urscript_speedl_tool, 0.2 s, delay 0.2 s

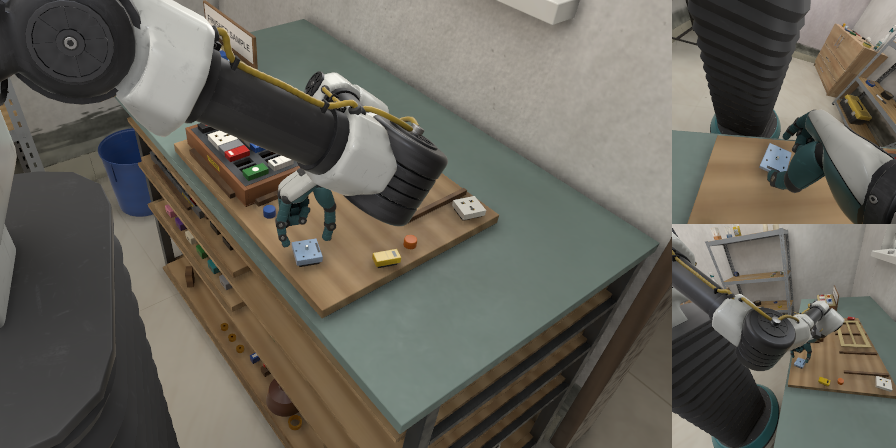R -24 668 704, 7 95 -29, -97 0 -25, 36, tips 15 12 124, 15 82 126, 6 44 74, -10 41 66, -22 39 59. Base. Camera 743, 3 67 74, 100 -4 0

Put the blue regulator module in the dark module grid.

speedl(in_tool([-0.013, -0.003, 0.031, 0.00, 0.00, 0.00]), a=5)
rq_move(160)
set_thumb([0.000, 0.000, 0.000])
set_index([0.000, 0.000, 0.000])
set_middle([0.000, 0.000, 0.000])
set_ring([0.000, 0.000, 0.000])
set_little([0.000, 0.000, 0.000])
set_base([0.000, 0.000, 0.00])
